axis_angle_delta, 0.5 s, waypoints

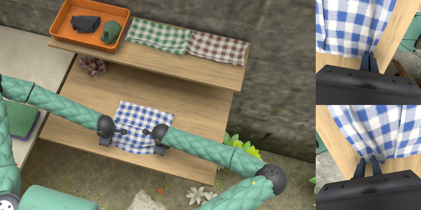R 598 -163 14, 1 0 -100, 100 1 1, 19. L 570 96 14, 3 0 -100, -100 -1 -3, 2. Base. Camera -19 -317 1705, 45 12 -89, 28 -96 1

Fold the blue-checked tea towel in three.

right position: -0.7 0.0 -0.2; rotation: -0.97 0.16 -0.18 0.2; gripper: 0.9
left position: 0.0 0.0 -0.2; rotation: 0.50 -0.87 0.01 0.1; gripper: 0.1
base: 0.0 0.0 0.0
